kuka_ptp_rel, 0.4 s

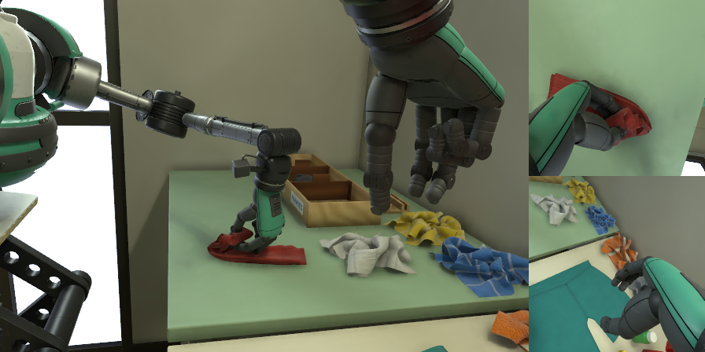R joints -4 103 23 101 112 -61 -12, 503 -380 278, -1 1 -100, 89 45 0, 49, tips 15 15 125, 23 79 126, 6 79 126, -10 40 66, -22 39 59. L joints 76 22 -79 85 71 -102 13, 438 83 34, -51 56 -65, -44 48 76, 1, tips 14 -38 124, 23 -55 124, 5 -54 123, -10 -43 56, -22 -42 51. Torso joints 220. Base. Camera 312 -685 377, 22 94 -26, 98 -21 4

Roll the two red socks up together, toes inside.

L: PTP_REL {A1 -1.80, A2 5.36, A3 2.17, A4 7.70, A5 -2.21, A6 6.20, A7 1.17}
L: GRIP(11.3)
L: SET_thumb({thumb_x -3.3, thumb_y 33.6, thumb_z 12.2})
L: SET_index({index_x 2.4, index_y -16.4, index_z 5.3})
L: SET_middle({middle_x 0.8, middle_y -17.6, middle_z 5.9})
L: SET_ring({ring_x 0.2, ring_y 2.9, ring_z 9.9})
L: SET_little({little_x 0.3, little_y 1.1, little_z 6.0})
